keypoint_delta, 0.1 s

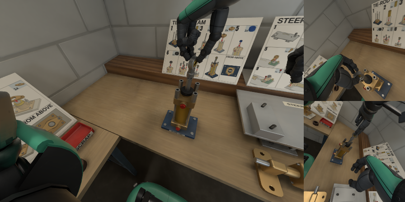R 316 135 175, 1 100 1, -73 0 69, 26, tips 14 26 124, 24 67 125, 6 67 125, -10 40 66, -21 39 59. L 104 110 268, 1 100 0, 65 0 -76, 14, tips 15 -32 124, 24 -61 125, 6 -61 125, -10 -40 66, -21 -39 60. Base. Head 24 36. Camera 1255, -5 71 71, 100 7 0

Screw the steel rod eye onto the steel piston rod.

R499500500t500500500r500499500l500500500 L500504500495501508503501494t500496500i500505500m500505500r500500500l500500500
